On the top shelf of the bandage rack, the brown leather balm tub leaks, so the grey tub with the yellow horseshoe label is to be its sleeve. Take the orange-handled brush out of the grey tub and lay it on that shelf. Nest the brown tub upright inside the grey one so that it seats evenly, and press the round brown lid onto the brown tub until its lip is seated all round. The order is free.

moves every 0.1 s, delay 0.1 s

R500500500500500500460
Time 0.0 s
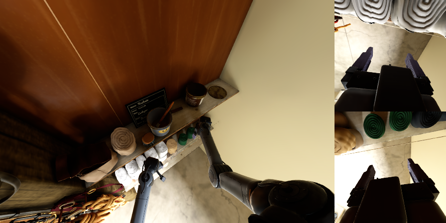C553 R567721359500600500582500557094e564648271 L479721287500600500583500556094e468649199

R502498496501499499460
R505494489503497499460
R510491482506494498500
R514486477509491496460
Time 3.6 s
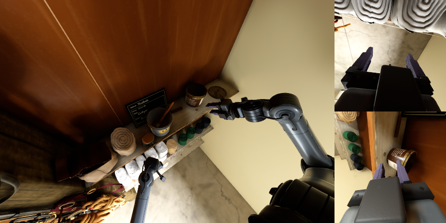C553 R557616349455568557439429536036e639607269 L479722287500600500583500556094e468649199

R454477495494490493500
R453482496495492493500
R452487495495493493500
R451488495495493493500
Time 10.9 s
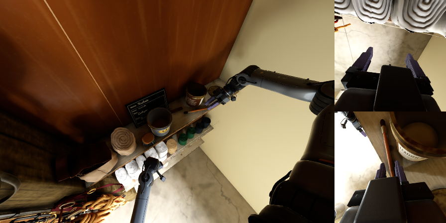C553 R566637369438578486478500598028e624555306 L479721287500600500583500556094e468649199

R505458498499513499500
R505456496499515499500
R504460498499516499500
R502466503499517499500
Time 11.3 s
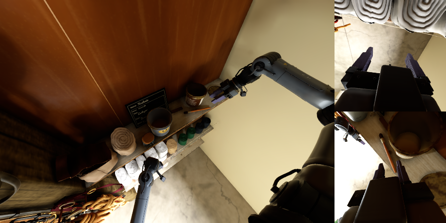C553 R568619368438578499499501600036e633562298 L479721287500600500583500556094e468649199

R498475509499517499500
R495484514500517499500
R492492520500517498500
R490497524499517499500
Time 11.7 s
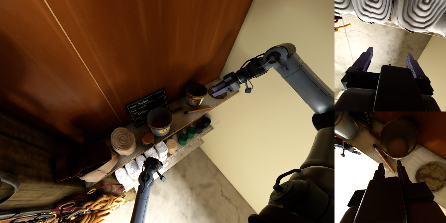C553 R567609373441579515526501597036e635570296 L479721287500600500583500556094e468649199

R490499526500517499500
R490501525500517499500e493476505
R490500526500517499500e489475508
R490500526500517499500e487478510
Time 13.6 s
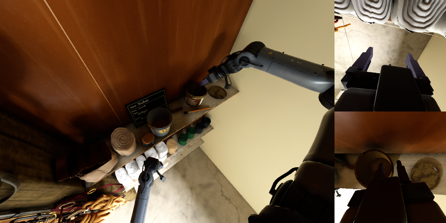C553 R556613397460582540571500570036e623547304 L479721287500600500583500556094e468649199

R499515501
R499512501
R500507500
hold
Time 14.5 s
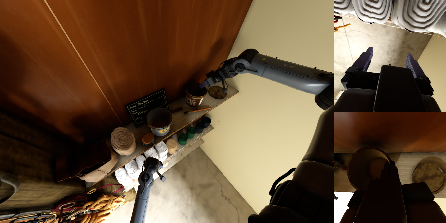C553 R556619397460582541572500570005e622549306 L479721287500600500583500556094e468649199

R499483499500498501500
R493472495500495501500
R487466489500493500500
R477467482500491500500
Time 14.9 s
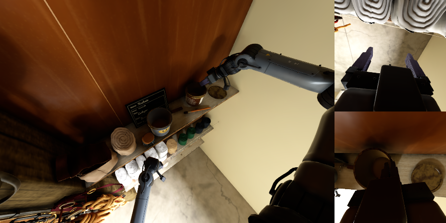C553 R555612396458582539569501572007e623547305 L479721287500600500583500556094e468649199

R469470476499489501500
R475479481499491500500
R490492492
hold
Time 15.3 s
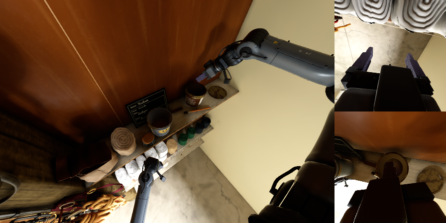C553 R544599388453582533558501581000e621541304 L479721287500600500583500556094e468649199

hold
R506505504500502500536
R514510509500505500500
R522516515501509500500
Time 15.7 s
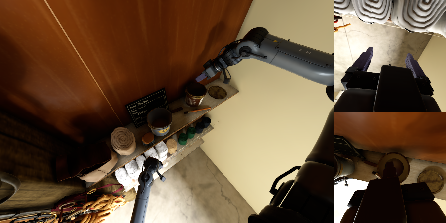C553 R545600388454582533559501581000e621541304 L479721287500600500583500556094e468649199

R527520518501511500500
R524518515500509500500
R516511510500506500500
R509506506
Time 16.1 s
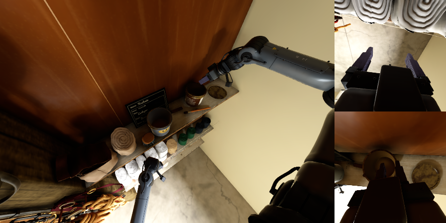C553 R555607395458582539569501572036e623545304 L479721287500600500583500556094e468649199

R504503503501502500500
hold
hold
hold
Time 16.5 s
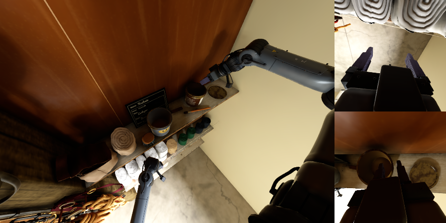C553 R557609396460582541572500570036e624547304 L479721287500600500583500556094e468649199

R498506502
R496513504
R496516504
R497516503500500500464
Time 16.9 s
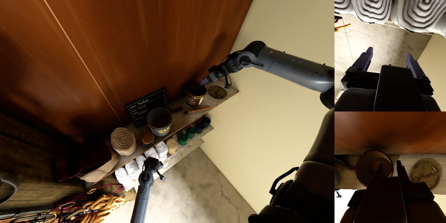C553 R556612397460582541572500570036e623547304 L479721287500600500583500556094e468649199

R499516501
R500514500
R500507500
R500502500
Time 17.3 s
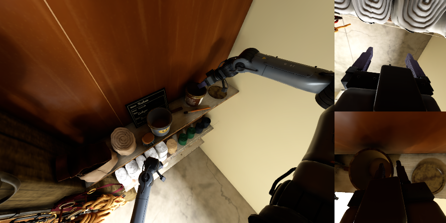C553 R556618398460582541572500570026e622548306 L479721287500600500583500556094e468649199

hold
hold
hold
hold
R500492500500499500500
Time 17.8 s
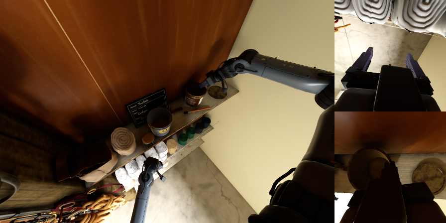C553 R556619398460582541572500570006e622548306 L479721287500600500583500556094e468649199

R499483499500498500500
R493472495500495500500
R487465489499493500500
R478465481499491500500
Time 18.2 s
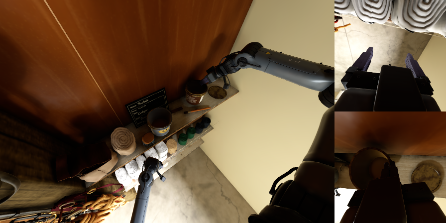C553 R554610396458582539568500573006e622546305 L479721287500600500583500556094e468649199

R470468475499489501500
R466472472499488501500
R465472472499487501500
R466472472499487501500
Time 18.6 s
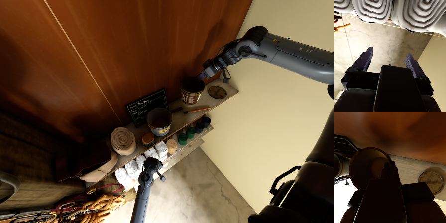C553 R540597385452582530554501584006e620539304 L479721287500600500583500556094e468649199

R465474472499488501500
R463480471499489501500
R461487470500489500500
R459494469500490500500
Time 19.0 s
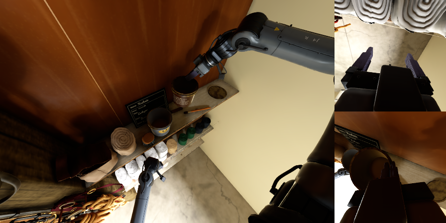C553 R524587372447582520538502592006e616532304 L479721287500600500583500556094e468649199

R458499470499491501500e485494507
R459502470499491501500
R459502470499491501500
R461501471499491500500
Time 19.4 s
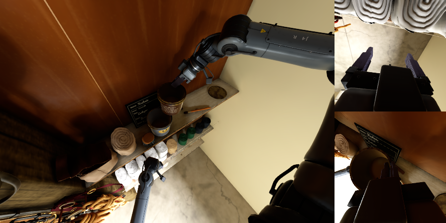C553 R506587358444582512525502597006e609528306 L479721287500600500583500556094e468649199

R465501474499492500500
R474501481499494501500
R484501488499496501500
R492500494
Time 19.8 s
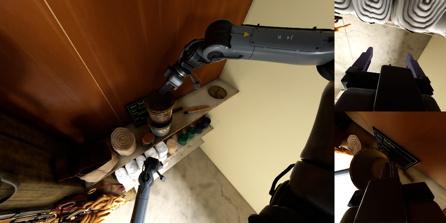C553 R492587348443582505514504599006e601524308 L479721287500600500583500556094e468649199

R497499498
R499499500
hold
hold
hold
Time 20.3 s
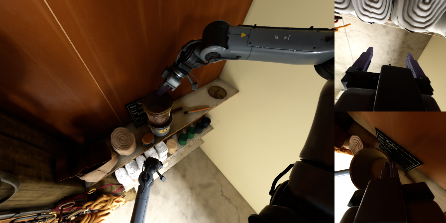C553 R491587347443582505513504599006e599524309 L479721287500600500583500556094e468649199

R502503498498500500500
R502508496
R501511497498500499500
R501513499
R500518500
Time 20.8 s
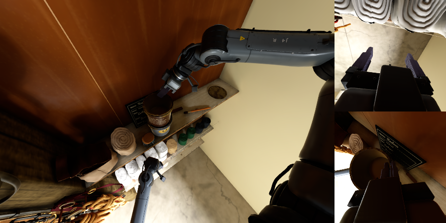C553 R491591346443582503513506599006e599525309 L479721287500600500583500556094e468649199

R500523500
R500522500
R501519500500500500524
R500513500
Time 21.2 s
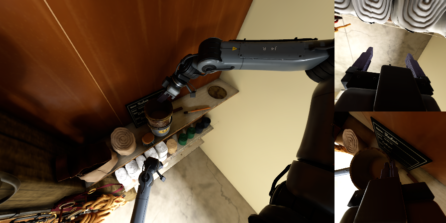C553 R491600346444583503514506599006e599528312 L479721287500600500583500556094e468649199

R500510499
hold
hold
hold
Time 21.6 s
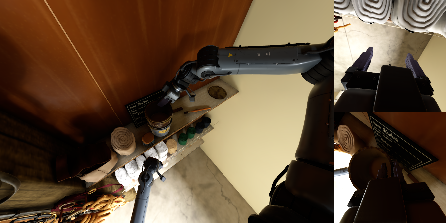C553 R491604346443582503514506599028e598530312 L479721287500600500583500556094e468649199

R500500501
hold
hold
hold
R501492500500501500500
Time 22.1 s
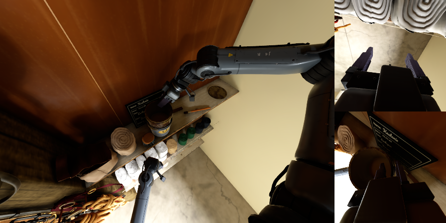C553 R491604346443582503514506599030e598530313 L479721287500600500583500556094e468649199

R504485502500503501540
R515484510501507501540
R526489518502511500540
R533499524502512500540e525513494
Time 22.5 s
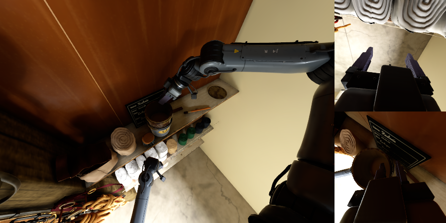C553 R494599348443582507519505598030e602529311 L479721287500600500583500556094e468649199

R538510528501512501540
R540515531501513501538
R540515531502513501500
R540515531502512500500
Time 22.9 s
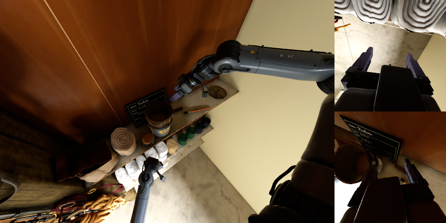C553 R510602360444581519537504593085e613536308 L479722287500600500583500556094e468649199

R540515531501512500500
R540515531501512501500
R541516531502513501500
R541515531502513500500
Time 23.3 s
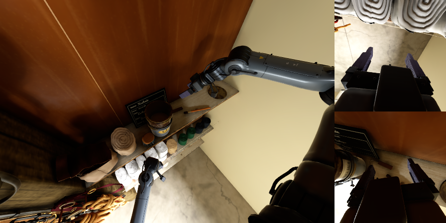C553 R528609374448580531554502584094e622545305 L479722287500600500583500556094e468649199

R541515530502512500500
R541515530502512500500
R540515530502513501500
R540515531502513501500
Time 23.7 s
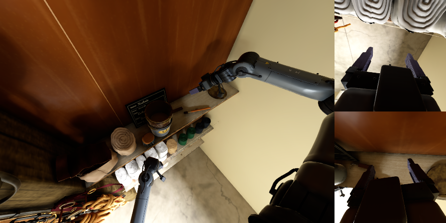C553 R547616388455578542569501573094e627553303 L479722287500600500583500556094e468649199

R541515530501513500500
R541514530502513500500
R541514530502512501500
R542515530502512501500
